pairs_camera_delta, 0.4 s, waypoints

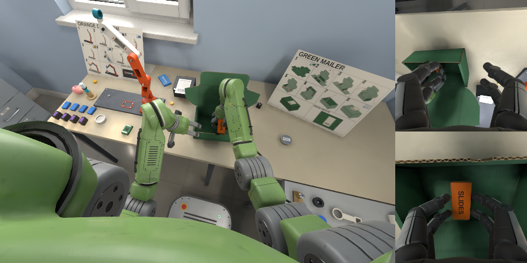R 126 -36 801, -1 49 87, -99 -10 5, 40, tips 18 -28 147, 18 28 147, -18 28 147, -18 -28 147. L -45 -11 679, 30 15 94, -93 -18 32, 83, tips 18 50 147, 18 -49 147, -18 -49 147, -18 49 147. Base. Camera 726, 0 -49 -87

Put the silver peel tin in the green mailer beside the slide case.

R: position x=+32 y=-21 z=-61 rotation rx=-0.2 ry=-1.7 rz=-3.5 grip=+34 thumb thumb_x=+0 thumb_y=-18 thumb_z=+0 index index_x=+0 index_y=+17 index_z=+0 middle middle_x=+0 middle_y=+18 middle_z=+0 ring ring_x=+0 ring_y=-17 ring_z=+0 | L: position x=+0 y=+0 z=+0 grip=+1 thumb thumb_x=+0 thumb_y=+0 thumb_z=+0 index index_x=+0 index_y=+0 index_z=+0 middle middle_x=+0 middle_y=+0 middle_z=+0 ring ring_x=+0 ring_y=+0 ring_z=+0 | base forward=+0 left=+0 turn_left=+0.0
